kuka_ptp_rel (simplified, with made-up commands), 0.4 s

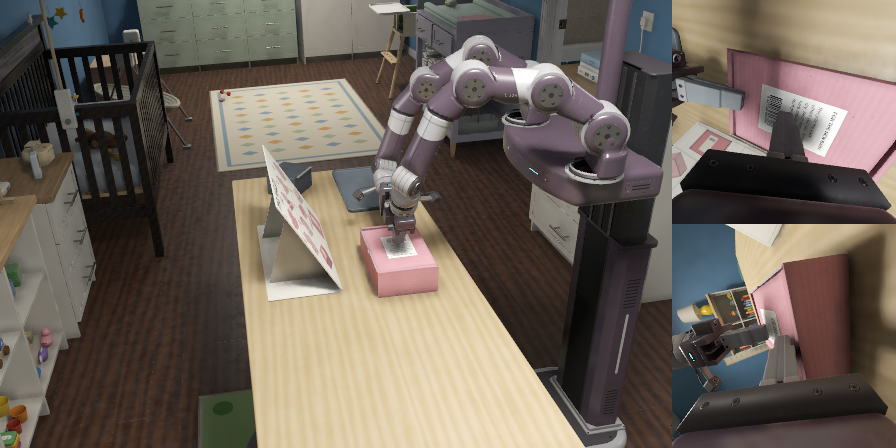R joints 16 61 47 54 -106 -70 -71, 469 -95 85, 12 90 -41, -5 -41 -91, 0. L joints -14 54 19 84 54 29 -36, 476 -7 96, -1 -40 -92, 3 92 -40, 0. Torso joints 849. Base. Camera 878 1502 961, -14 -87 -47, -98 17 -4

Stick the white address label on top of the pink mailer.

R: PTP_REL {A1 -0.03, A2 0.05, A3 -0.04, A4 -0.04, A5 0.00, A6 0.01, A7 0.05}
L: PTP_REL {A1 -6.63, A2 -0.06, A3 1.16, A4 -0.47, A5 4.28, A6 -2.53, A7 2.04}
